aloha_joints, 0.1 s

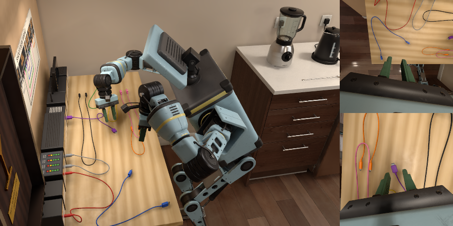R joints 119 44 -85 100 105 -82 -54, 509 -155 82, -11 32 -94, 94 33 0, 34. L joints 149 59 -74 114 115 -113 50, 410 286 320, 15 -4 -99, -21 -98 0, 26. Torso joints 336. Base. Camera 568 1290 1184, -21 -78 -59, -97 22 5
[2.603, 1.028, -1.285, 1.992, 2.000, -1.966, 0.877, 0.23, 2.083, 0.765, -1.480, 1.749, 1.830, -1.423, -0.940, 0.31, 0.336, 0.000, 0.000, 0.000]

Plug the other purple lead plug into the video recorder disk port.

[2.604, 1.029, -1.285, 1.991, 2.000, -1.966, 0.877, 0.23, 2.043, 0.760, -1.490, 1.776, 1.806, -1.408, -0.994, 0.31, 0.336, 0.000, 0.000, 0.000]
